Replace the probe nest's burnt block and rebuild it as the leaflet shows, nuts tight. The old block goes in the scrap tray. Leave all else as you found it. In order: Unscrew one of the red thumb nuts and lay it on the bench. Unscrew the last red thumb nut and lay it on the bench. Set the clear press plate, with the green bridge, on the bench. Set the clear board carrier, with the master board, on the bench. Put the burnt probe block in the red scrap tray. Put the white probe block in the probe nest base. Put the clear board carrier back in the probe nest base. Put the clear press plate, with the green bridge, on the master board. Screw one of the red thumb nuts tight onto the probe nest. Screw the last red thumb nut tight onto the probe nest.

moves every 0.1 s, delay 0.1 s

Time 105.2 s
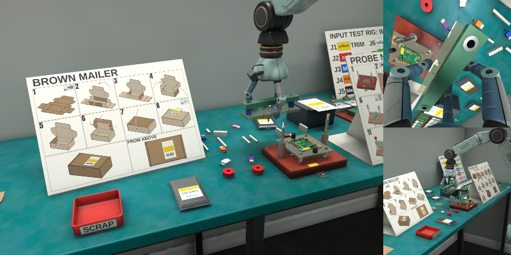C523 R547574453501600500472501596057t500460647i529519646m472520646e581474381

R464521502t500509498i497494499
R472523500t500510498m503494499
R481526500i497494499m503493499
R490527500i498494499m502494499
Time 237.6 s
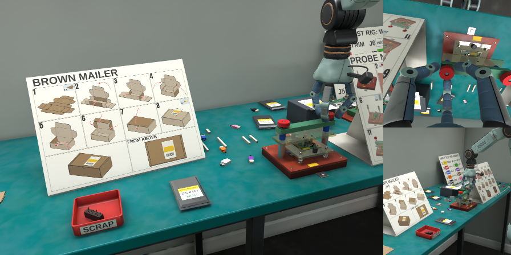C523 R585573437500600500400500500036t500474647i523513647m478513647e593464364

R500500500500443500500
R500500500500442500500
R500500500500443500500
R500500500500447499500
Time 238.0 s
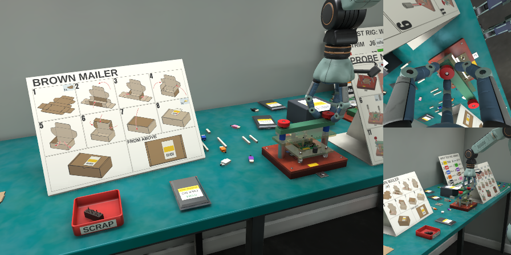C523 R585573437500600500435500424036t500474647i523513647m478513647e593464364

R500500500500467499500
R500500500500488500500
hold
hold
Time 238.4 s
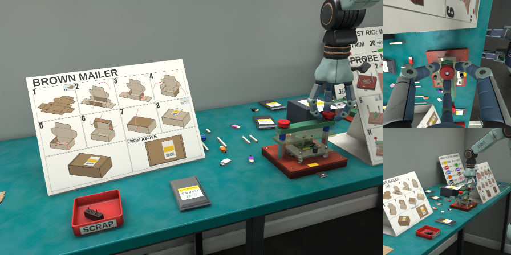C523 R585573437500600500470500405036t500474647i523513647m478513647e593465364

R500500500500501500500t500506500i495497500m505497500
R500500500500502500500
R500500500500503500500t500506500i495497500
R500500500500508500500t500506500i494497500m505497500
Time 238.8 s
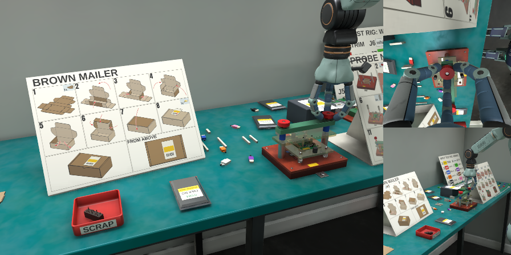C523 R586573437500600500468500405027t500479647i519511647m481511647e593464364

R500500500500526500500t500504498i495497498m504497498
R500500500500545500500t500508496i489494495m510494495
R500501499500554500500t500513493i483491490m516490491
R500500499500556500500t500514493i482491490m516490491
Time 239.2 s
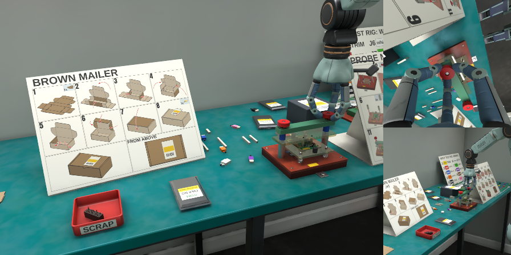C523 R586573437500600500428500430024t500480647i518510647m483511647e593465364

R500500500500556500500i483491490
R500500500500556500500i484491491m516490491
R500499500500556500500
R500499500500556500500
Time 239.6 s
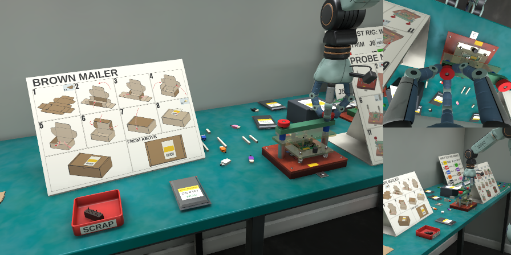C523 R586573437500600500400500507023t500481647i517510647m483510646e593465364

R500500499500556500500
R500500499500556500500
R500499500500556500500
R500499500500556500500
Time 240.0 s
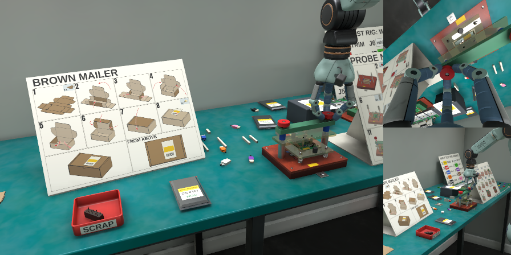C523 R586573437501600500438500579023t500481646i517510647m483510646e593465364

R499500499501556500500
R499500499501555500500
R500499500500556501500
R500499500500556501500
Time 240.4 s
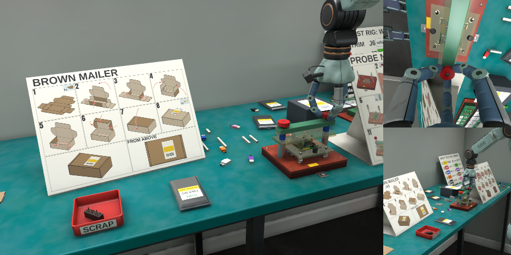C523 R586573437501600500517500598023t500481646i516510647m483510647e593464364

R499500500500556500500
R499500500500556500500
R500499500500556500500
R500499500500555500500
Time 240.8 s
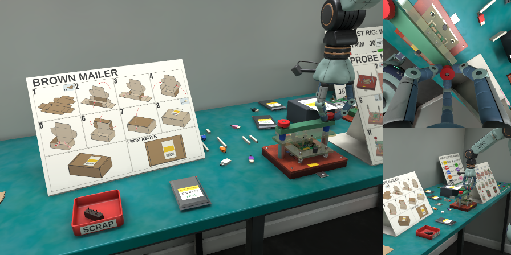C523 R586573437500600500585500553023t500481646i517510647m483510647e593465364

R500500500500556500500
R500500500501553500500
R500499500501533500500
hold
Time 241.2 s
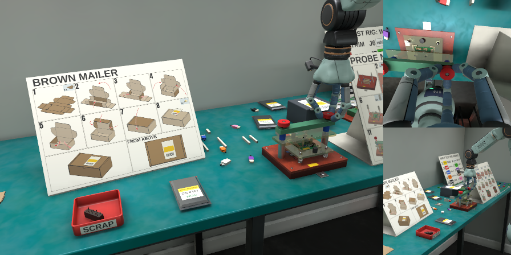C523 R586573437500600500598500478023t500481646i517510647m483510646e593465364

hold
R500499500500500500500
hold
Rt500510496i488492494m512491494
R500499500500499500500t500503499i496497498m504497498
R500499500500498500500t500499500i501501500m499501500
R500499500500497500500t500497500i502502500m497502500
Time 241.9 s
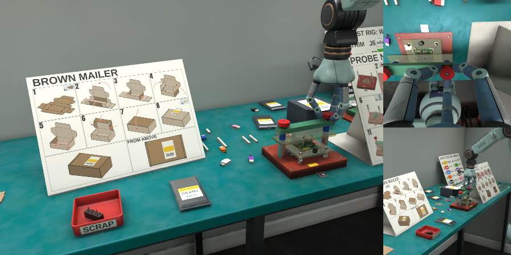C523 R586573437500600500597500475024t500480647i517510647m483510647e593464364

R500500500500492500500t500496500i504502500m496502500
R500500500500473500500
R500500500500453500500i503501500
R500500500500444500500t500499500
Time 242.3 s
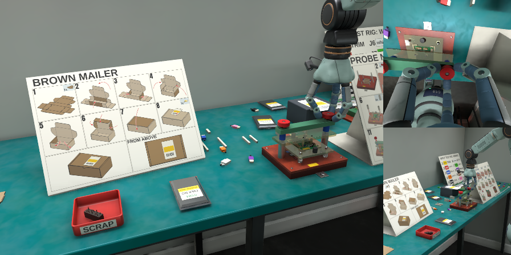C523 R586573437500600500600500494032t500476647i521512647m479512647e593464364

R500500500500442500500t500499500
R500500500500443500500
R500500500500443500500
R500500500500442500500
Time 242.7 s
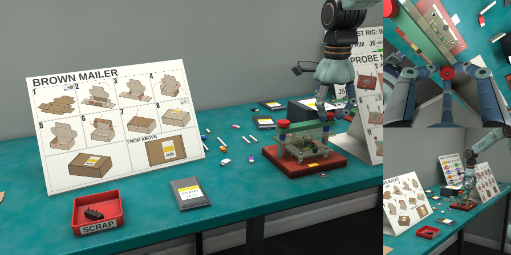C523 R586573437500600501571500571034t500475647i522513647m478513647e593464364

R500500500500442499500
R500500500500442499500
R500500500499446500500
R500500500499467500500
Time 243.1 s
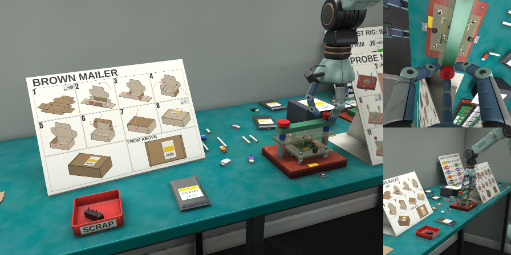C523 R586573437500600501491499600035t500475647i522513647m478513647e593464364

R500500500500488500500
hold
hold
R500501500500501500500t500506500i495497500m505497500
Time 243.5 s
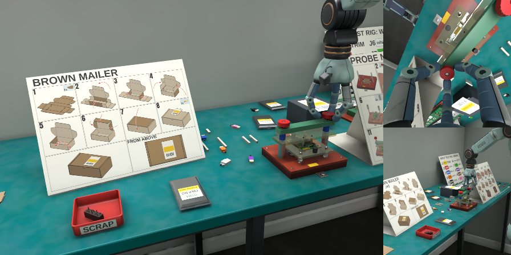C523 R586573437500600500462500592035t500475647i522513647m478513647e593464364

R500501500500502500500
R500500500500503500500t500506500i495497500m505497500
R500500500500504500500t500501499i494497499m501499499
R499500500500504500500t500503499i497499499m503498499
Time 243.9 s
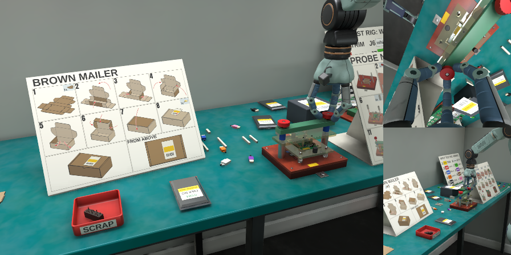C523 R586573437500600500464500593026t500479647i518510647m481511647e593464364

R499500500500507500500t500515493i483490490m518489490
R500500501500519500500t500525487i472484481m529483481
R500500501500532500500t500525486i471484480m530482479
R500499500500537500500
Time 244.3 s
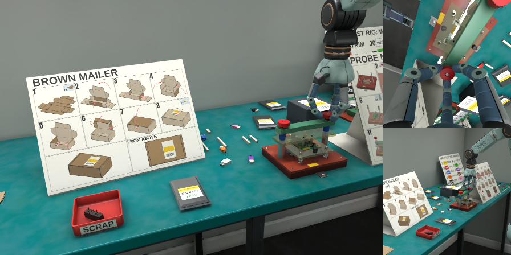C523 R586573437500600500479500598023t500481647i517509646m483510646e593465364

R500499500500538500500t500527484i468483476m531481476
R500499500500534500500t500526485i469483477m530482477
R500499501500530500500t500524487i471485480m528483480
R500499501500528500500
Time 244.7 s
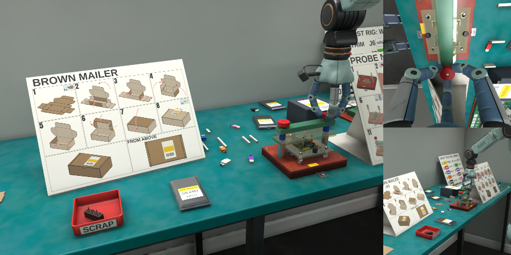C523 R586573437500600500533500594022t500481646i517509646m484510646e593465364

R500499500500528500500t500525486i469485478m529481479
R500499500500528500500t500528483i465484474m532479474
R500499500500527500500t500527484i466486475m530477475
R500499500501528500500t500523488i469491481m525477481
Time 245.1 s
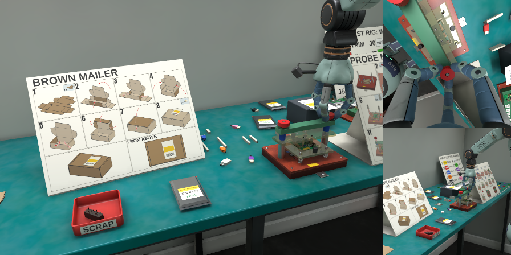C523 R585573437500600500569500573021t500482646i518505646m485513646e593465364

R500499500501528500500m524476480
R501499500500527500500i468493481
R501499500500528500500
R500499500500528500500t500524486i466492479m525474478
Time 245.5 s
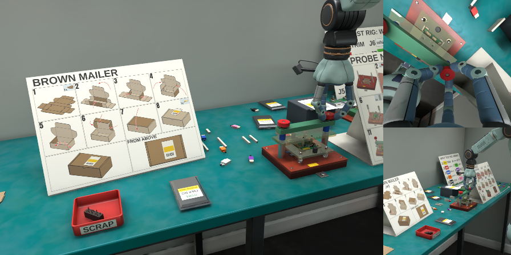C523 R585573437500600500592500539021t500482646i517505646m485513646e593465364

R500499499500528500500t500527484i463490475m529472474
R500499499500528500500t500530481i460489470m532471469
R500499499500528500500t500531479i459488468m533470467
R500499499500528500500t500531480i459489468m532469467
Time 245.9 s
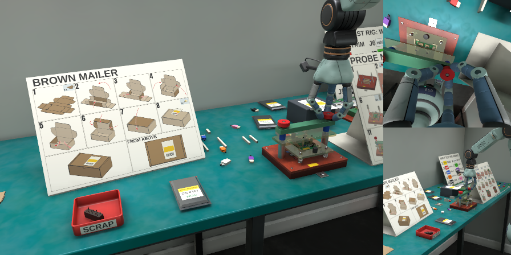C523 R585573437500600500600500498021t500483646i517505646m485513646e593465364

R501499499500527500500
R501498499500520500500
R500498499500514500500i458491469m532468467
R500499499500511500500
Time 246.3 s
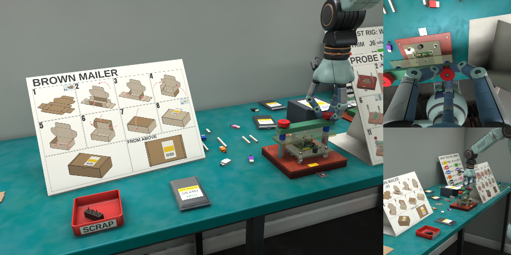C523 R585573438500600500593500462020t500483646i517505645m486513646e593465364

R500500499500496500500t501530480i458492469m531466467
hold
Rt501530481i458493470m531466467
hold
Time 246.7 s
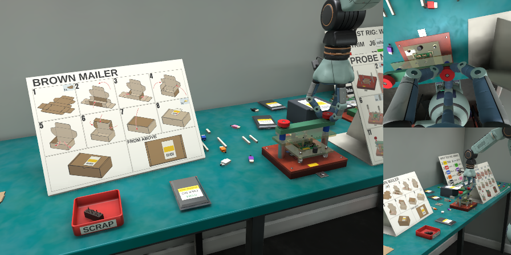C523 R586574438500600500592500462020t500483645i516505645m485513646e593465364

hold
R500499499t500518491i474492484m523480483
R500498499t500502499i497499499m502498499
Rt500498500i501501500m499501500
R500497499t500496500i503503500m497501500
R500492499t500491500i507506500m492502500
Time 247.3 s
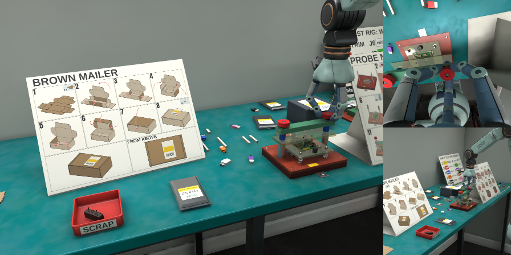C523 R585573438500600500592500462024t500481646i519505646m484515647e593465364

R500485499t500480500i516513500m482506500
R499477498t500484500i514512500m486505500
R498472497500497500500t500491500i508508500m491503500
R497475496500481500500
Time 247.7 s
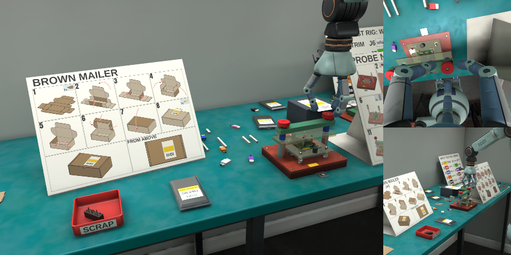C523 R585567437500600500592500462055t500464646i531516646m470519647e593463361

R496480494500462500500
R495483493500452500500
R495483493500447500500
R494483492500446499500
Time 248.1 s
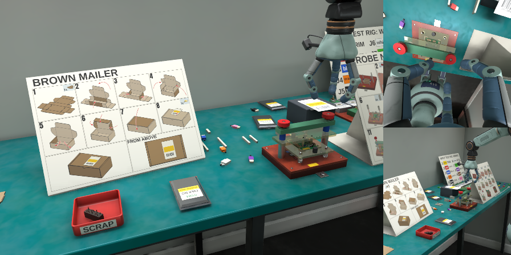C523 R584557435500600501600500509060t500462646i533519646m468519647e594462355

R494482491500446500500
R494484491499451500500
R495487492499458500500
R497491495500471500500
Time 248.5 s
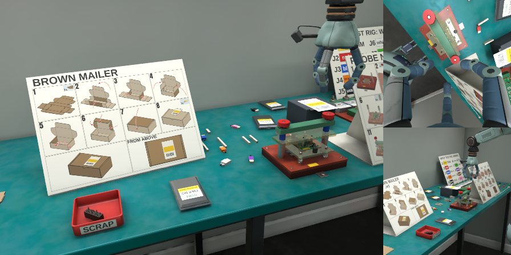C523 R581550431500600500564500576060t500462646i533519646m467519647e595460349

R498495497500483500500
R499498499500492500500
hold
hold
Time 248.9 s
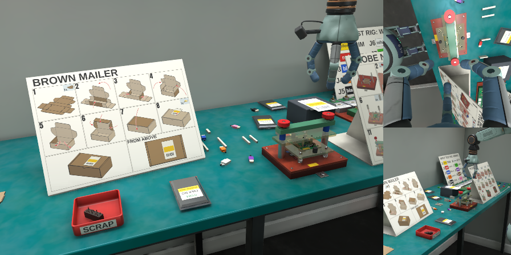C523 R580547429500600500538500592060t500462646i533519646m467519647e595460347

hold
hold
hold
hold
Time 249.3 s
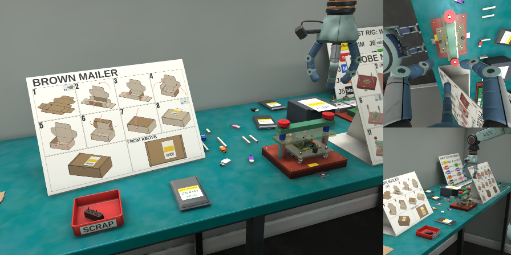C523 R580547429500600500538500592060t500462646i533519646m467519647e595460347

hold
hold
hold
hold
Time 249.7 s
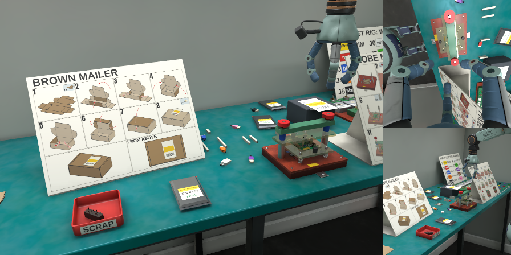C523 R580547429500600500538500592060t500462646i533519646m467519647e595460347

done
